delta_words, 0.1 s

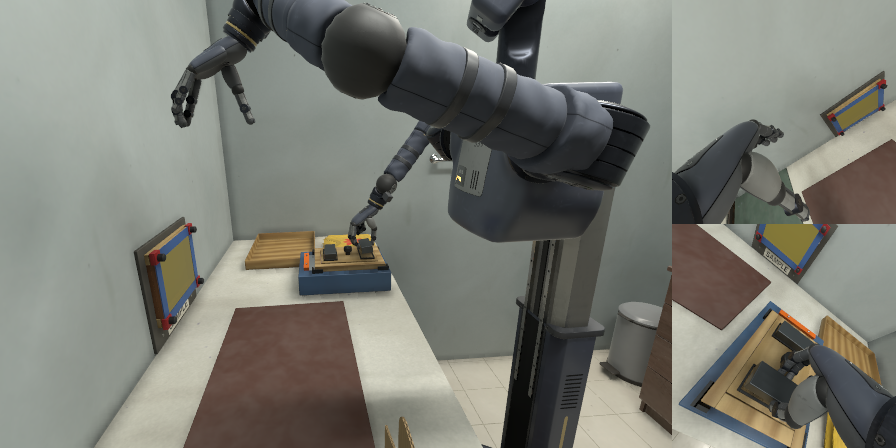R 92 416 1171, 12 99 -4, -99 12 -5, 34, tips 15 21 124, 24 70 125, 6 71 125, -10 43 56, -22 41 51. L -219 -13 670, 0 100 0, 100 0 8, 96, tips 15 12 123, 21 -106 124, 4 -106 125, -13 -107 122, -28 -104 102. Camera 556, -1 28 96, 100 3 0

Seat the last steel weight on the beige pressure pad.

R right 2 up 3 near 1 close 15t503531490i497484496m499484494r500499500l501499501 L right 1 near 1 tipaway 0
